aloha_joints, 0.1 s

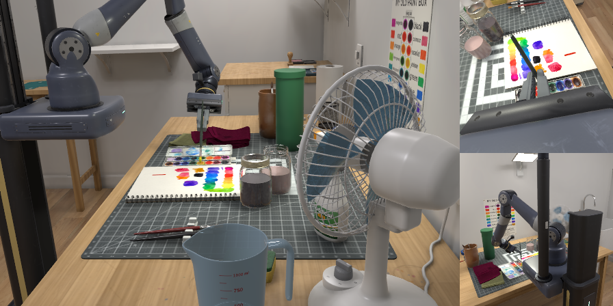R joints -32 63 89 -44 70 149, 430 63 132, -2 -79 -61, -99 -5 9, 7. Torso joints 575. Base. Camera 634 -1318 488, -8 95 -31, 100 7 -4
[-0.566, 1.105, 1.547, -0.769, 1.228, 2.598, 0.06, 0.575, 0.000, 0.000, 0.000]

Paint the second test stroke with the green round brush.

[-0.565, 1.103, 1.551, -0.766, 1.224, 2.596, 0.00, 0.574, 0.000, 0.000, 0.000]
